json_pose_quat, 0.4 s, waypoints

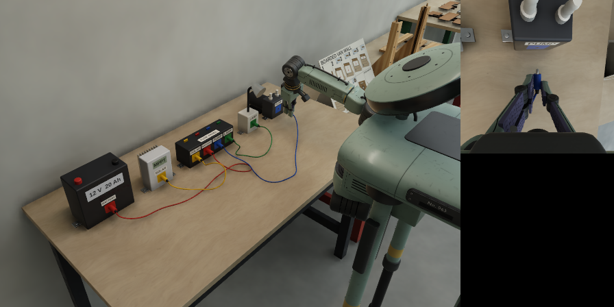R 748 -402 886, 18 -27 -95, -6 -96 26, 13. Base. Camera -128 875 1767, 56 -58 -59, -72 -69 -1
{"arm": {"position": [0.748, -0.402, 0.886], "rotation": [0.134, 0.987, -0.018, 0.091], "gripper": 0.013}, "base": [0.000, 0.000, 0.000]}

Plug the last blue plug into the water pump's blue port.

{"arm": {"position": [0.759, -0.409, 0.876], "rotation": [0.141, 0.986, 0.008, 0.091], "gripper": 0.000}}
